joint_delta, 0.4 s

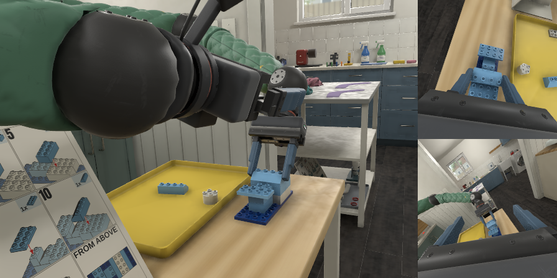R joints 83 68 -98 99 4 35 -87, 825 -321 277, 40 91 -12, 85 -41 -33, 110. L joints 81 25 -103 78 -55 55 -75, 837 -56 65, -22 -59 -78, -94 35 0, 63. Torso joints 722. Base. Camera 851 -747 314, -19 95 -24, 98 17 -7

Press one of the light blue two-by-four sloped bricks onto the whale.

R500496499494500502502500 L496490489489488498504490 T498
